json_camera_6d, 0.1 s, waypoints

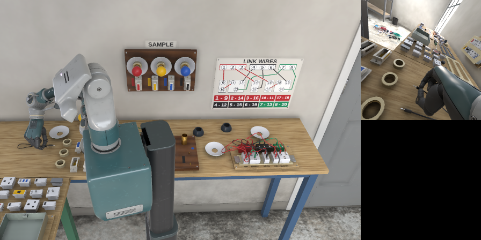R -631 129 1462, 12 85 52, -11 53 -84, 0, tips 17 38 106, 19 53 108, 7 45 63, -10 42 57, -22 41 51. Base. Camera 1916, 3 -78 -63
{"arm": {"position": [-0.631, 0.129, 1.462], "rotation": [0.987, -0.039, -0.154, -0.110, 0.532, -0.839], "gripper": 0.000, "thumb": [0.017, 0.038, 0.106], "index": [0.019, 0.053, 0.108], "middle": [0.007, 0.045, 0.063], "ring": [-0.010, 0.042, 0.057], "little": [-0.022, 0.041, 0.051]}, "base": [0.000, 0.000, 0.000]}

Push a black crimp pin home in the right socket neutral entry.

{"arm": {"position": [-0.620, 0.072, 1.398], "rotation": [0.994, -0.044, -0.096, -0.061, 0.501, -0.863], "gripper": 0.000, "thumb": [0.020, 0.051, 0.098], "index": [0.022, 0.041, 0.100], "middle": [0.007, 0.045, 0.063], "ring": [-0.010, 0.042, 0.058], "little": [-0.022, 0.041, 0.051]}, "base": [0.000, 0.000, 0.000]}
